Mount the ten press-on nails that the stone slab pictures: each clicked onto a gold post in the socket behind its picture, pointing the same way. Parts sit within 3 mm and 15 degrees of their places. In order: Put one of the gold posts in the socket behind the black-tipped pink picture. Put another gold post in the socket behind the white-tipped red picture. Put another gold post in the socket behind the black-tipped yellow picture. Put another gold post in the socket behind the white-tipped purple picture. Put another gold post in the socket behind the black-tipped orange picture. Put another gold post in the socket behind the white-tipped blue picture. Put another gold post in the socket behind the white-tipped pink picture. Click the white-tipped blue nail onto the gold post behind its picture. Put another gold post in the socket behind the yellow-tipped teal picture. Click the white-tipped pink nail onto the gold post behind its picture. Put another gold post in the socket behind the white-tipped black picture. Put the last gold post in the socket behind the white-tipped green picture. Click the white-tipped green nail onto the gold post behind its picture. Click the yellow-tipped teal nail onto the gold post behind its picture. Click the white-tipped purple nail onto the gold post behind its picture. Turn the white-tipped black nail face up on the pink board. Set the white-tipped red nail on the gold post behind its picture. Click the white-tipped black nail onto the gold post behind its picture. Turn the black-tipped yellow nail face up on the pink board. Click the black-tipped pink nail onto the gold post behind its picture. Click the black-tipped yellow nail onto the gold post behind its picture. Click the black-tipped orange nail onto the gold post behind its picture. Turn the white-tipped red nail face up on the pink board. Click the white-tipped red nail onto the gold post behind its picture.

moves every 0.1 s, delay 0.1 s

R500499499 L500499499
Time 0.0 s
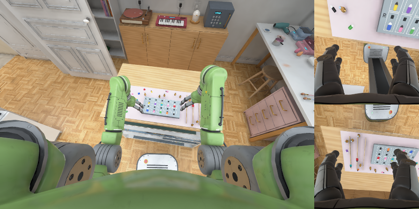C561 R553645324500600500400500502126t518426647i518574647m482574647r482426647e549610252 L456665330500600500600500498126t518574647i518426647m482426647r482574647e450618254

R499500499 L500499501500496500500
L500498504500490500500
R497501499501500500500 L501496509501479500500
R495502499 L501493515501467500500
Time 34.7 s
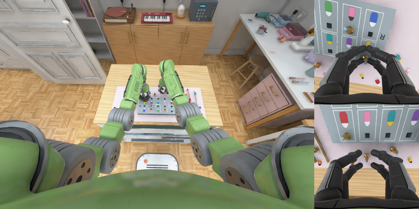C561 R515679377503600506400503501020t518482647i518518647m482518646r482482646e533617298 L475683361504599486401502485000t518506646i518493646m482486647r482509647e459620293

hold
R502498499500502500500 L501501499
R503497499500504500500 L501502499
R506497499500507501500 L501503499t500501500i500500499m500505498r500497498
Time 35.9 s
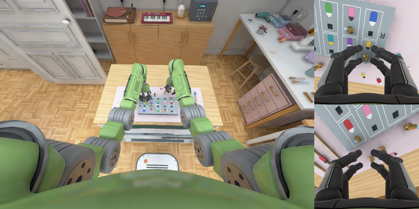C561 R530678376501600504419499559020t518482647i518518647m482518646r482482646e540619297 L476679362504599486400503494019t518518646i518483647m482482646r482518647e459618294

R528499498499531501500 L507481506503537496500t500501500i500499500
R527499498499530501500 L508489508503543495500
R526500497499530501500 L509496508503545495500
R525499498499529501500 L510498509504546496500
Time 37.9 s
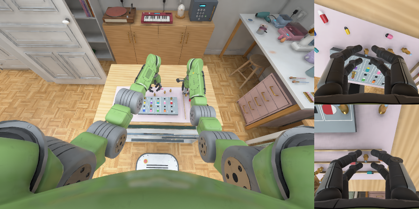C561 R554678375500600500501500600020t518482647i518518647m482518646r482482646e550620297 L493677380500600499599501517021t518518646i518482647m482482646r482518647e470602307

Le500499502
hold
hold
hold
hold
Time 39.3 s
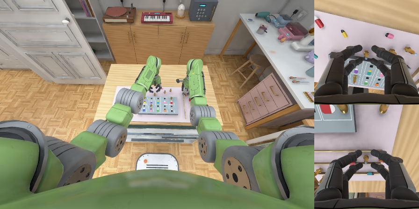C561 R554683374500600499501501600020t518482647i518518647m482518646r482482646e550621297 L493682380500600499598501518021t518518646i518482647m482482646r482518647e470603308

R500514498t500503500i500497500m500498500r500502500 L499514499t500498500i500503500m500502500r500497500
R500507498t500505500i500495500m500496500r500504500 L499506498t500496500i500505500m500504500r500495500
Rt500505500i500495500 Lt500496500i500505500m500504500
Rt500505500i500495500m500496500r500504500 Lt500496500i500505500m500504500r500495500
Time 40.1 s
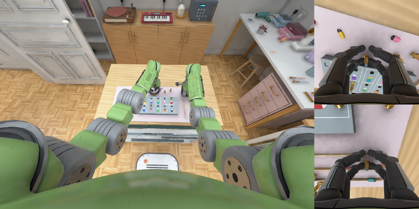C561 R554687374500600500501500600002t518491647i518509647m482513647r482487647e550622297 L493686380500600500598500520005t518511646i518490647m482487647r482512647e470605308

Rt500501499i500498499m500497499r500503499 Lt500496500i500505499m500500499r500500499
Rt500504498i500493497m500492497r500508497 Lt500495500i500504500
Rt500507496i500489494m500487495r500513495 Lt500498499i500504498m500504499r500496499
Rt500508496i500488494m500486494r500514494 Lt500495497i500509496m500509497r500491497
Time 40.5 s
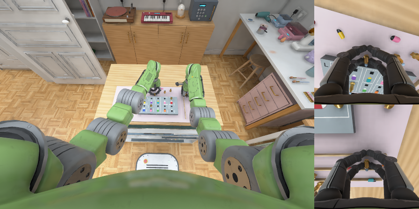C561 R554687374500600500501500600000t518494646i518506646m482512646r482488647e550622296 L493686380500600499598500520000t518507647i518494647m482486646r482512646e470604308

Rt500501499i500497498m500495498r500505498 Lt500498498i500505497m500506498r500495498
Ri500498499
R499498499 L499498498
R499494499i500498499m500495498 L499494498
R499490499 L499490498
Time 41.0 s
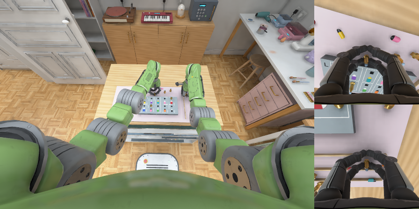C561 R554686374500600500501500600000t518493646i518507646m482512646r482488647e550622296 L493686379500600499598500520000t518508646i518495646m482487646r482512646e470605308

R500484499 L499484499
R500482498i500497499 L499482498
R500486499 L499486498
L499494498
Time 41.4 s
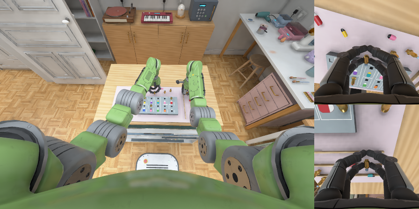C561 R554680374500600500501500600000t518493646i518507646m482512646r482488647e550621296 L493680380500600500598500520000t518508646i518495646m482487646r482512646e470604307

L499499498500500500500
hold
R499499499
hold
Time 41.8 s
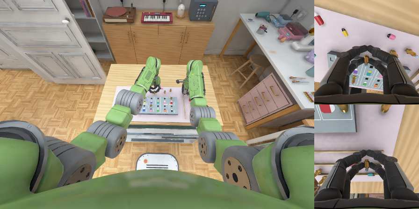C561 R554680374500600500501500600000t518493646i518507646m482512646r482488647e550621297 L493680379500600500598500520000t518508646i518495646m482487646r482512646e470604306

hold
R499498498
Lt500498499
Li500503499
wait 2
R497488496501496500500 L499488498501495499500
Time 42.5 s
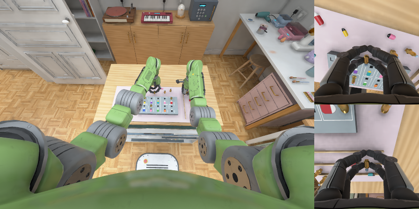C561 R554680374500600500501500600000t518493646i518507646m482512646r482488647e550621296 L493680379500600500598500520000t518508646i518495646m482487646r482512646e470604307

R493478492501492501500 L497478496501488499500
R486481487502485501500 L495480493501478498500
R480492482503479501500 L493491490501469498500t500497499i500504498
R473499477504471502500 L492497489501462497500
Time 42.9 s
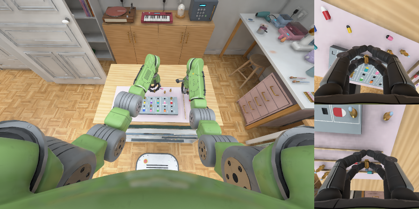C561 R550674371499600502486498599000t518493646i518507646m482512646r482488647e548623291 L492674378502600501591498541000t518508646i518495646m482487646r482512646e467606302

R469500474506466502500 L491497489502458497500
R466500472507463501500 L491497488501456496500
R466500471507462501500 L491498488501455495500t500498499
R465499471507462500500 L491497488500455495500
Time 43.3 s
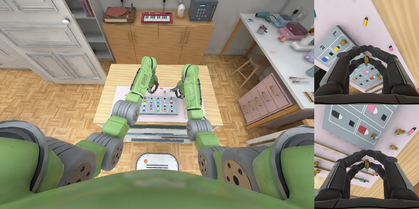C561 R539674362495599509447490584000t518493646i518507646m482512646r482488647e546628281 L489673374504600505559494580000t518507646i518495646m482487646r482512646e465612297

R466500471508463500500 L491498488499456494500
R466500472508463499500 L491497489499457494500i500503499
R467501472508464498500 L491498488499456493500
R471506476508469498500 L491497488499456493500
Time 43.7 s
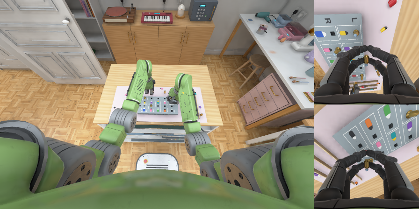C561 R523674350489598516409483538000t518493646i518507646m482512646r482488647e543634265 L485672370509599509492491599000t518508646i518495646m482487646r482512646e461619289

R477513479507474498500 L491497488498456493500
R484516485505482499500e501503483 L492497489497456492500
R490514491503489500500e502501489 L492498489497456492500
R495508496e501500496 L491498489497456491500i500504499
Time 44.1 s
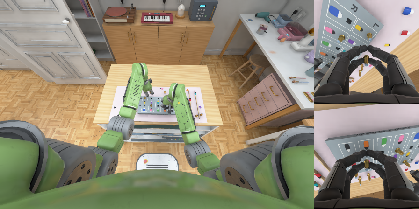C561 R514680343485597520401484505000t518493646i518507646m482512646r482488647e544636257 L482671366513598513435498576000t518508646i518494646m482487646r482512646e458624283

Re500501499 L491498488496457491500
R500499499500500500500 L492497489496460491500i500504498
L493497490497464492500
L495498493497474494500t500497499e496502492
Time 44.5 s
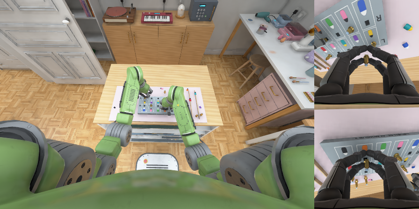C561 R514681342484597521401484502000t518493646i518507646m482512646r482488647e544636257 L478670362516597517404511527000t518508646i518495646m482487646r482512646e455628276

L497499495498483496500e498500496
L499498498499492498500e499499499
Lt500498499
hold
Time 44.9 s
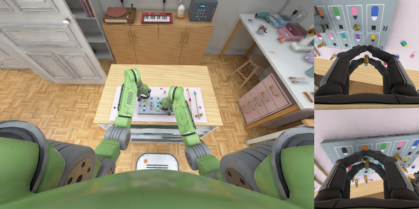C561 R514681342484597520401484502000t518493646i518507646m482512646r482488647e544636257 L477670360517597518401516505000t518508646i518495646m482487646r482512646e455629275

L500500499
Li500503499
hold
R501500499
R501500500
L501499499
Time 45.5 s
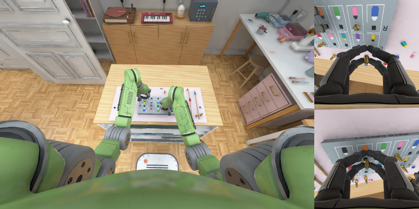C561 R514681342484597520401484502000t518493646i518507646m482512646r482488647e544636257 L477670360517597518401516506000t518508646i518495646m482487646r482512646e455629275

hold
Lt500497499
hold
R500501499 Li500504498
R500503499 L500500499
R500504498
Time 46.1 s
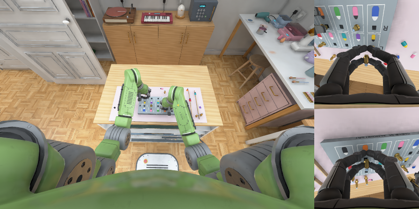C561 R514682343485597520401484502000t518493646i518507646m482512646r482488647e544636257 L478670360517597518401516506000t518507646i518495646m482487646r482512646e455629275

R501502497
R503500495 Lt500498499
R504500495
R502500496498500498500
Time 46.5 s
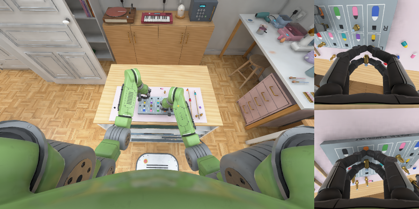C561 R515683342485597521401484502000t518493646i518507646m482512646r482488647e544637255 L478671360517597518401516506000t518508646i518495646m482487646r482512646e455629275

R500500499492501494500 L500499499i500503499
R498499503488501490500
R496499506486501489500
R496501505489501491500
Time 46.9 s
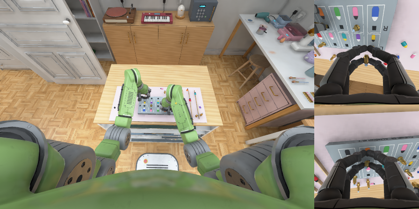C561 R514683342494599509400493505000t518493646i518507646m482512646r482488646e540633266 L478670361517597518401516506000t518508646i518494646m482487646r482512646e455629276

R497501504
R498500501498500499500
hold
Li500504499
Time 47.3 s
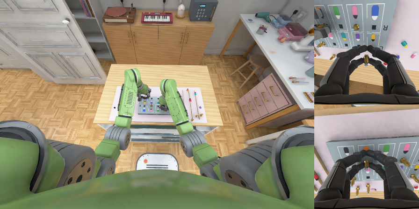C561 R513683343500600501400500505000t518493646i518507646m482512646r482488646e539631269 L478670360517597518401516506000t518508646i518494646m482487646r482512646e455629275

hold
Li500504498
hold
hold
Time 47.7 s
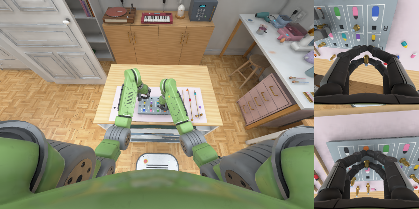C561 R513683343499600501400499505000t518493646i518507646m482512646r482488646e538631270 L478670360517597518401516506000t518508646i518495646m482487646r482512646e455629275

Lt500497499
hold
R500500499
R500502500 Lt500498499
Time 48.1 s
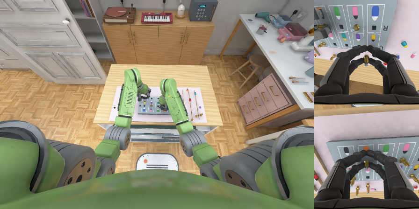C561 R513683343499600501400499505000t518493646i518507646m482512646r482488646e539631270 L477670360517597518401516506000t518508646i518495646m482487646r482512646e455629275

R500503500t500501500i500499499m500496499r500504499
R500503499t500496500i500504500m500500499r500500499
R500502499t500491501i500509501m500504500r500496500 Li500503499
Rt500490500i500510501m500505500r500495500
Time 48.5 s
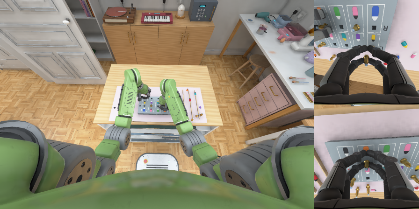C561 R513684343499600501400499506000t518493646i518507646m482512646r482488646e539631270 L478670360517597518401516506000t518508646i518495646m482487646r482512646e455629275

Rm500505501r500495501
R500498499t500497500r500497500
R500491499m500501500
R500480499
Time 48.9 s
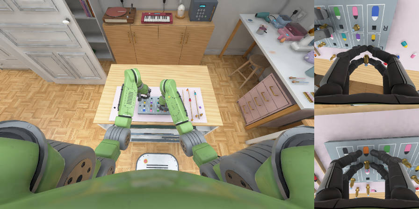C561 R513684343499600501400499505018t518483646i518517647m482518647r482483647e539631270 L478670360517597518401516506000t518508646i518495646m482487646r482512646e455629275

R501474499 Lt500497499i500504499
R503474497500501500500t500499500i500501500m500501500
R512481493498504501500r500499500 Li500504498
R524490486496509502500
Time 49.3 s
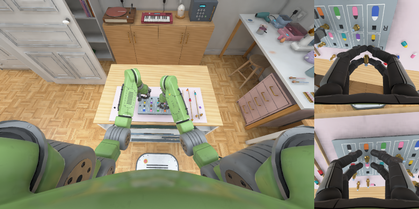C561 R514675343499600502400499506019t518482647i518518647m482518647r482482646e539628270 L478670360517597518401516506000t518508646i518495646m482487646r482512646e455629275

R539498479493514503500 L502500499
R552500472491517504500 L506502499
R559500469490520504500 L514511498t500498499
R560500468489521503500 L524523498
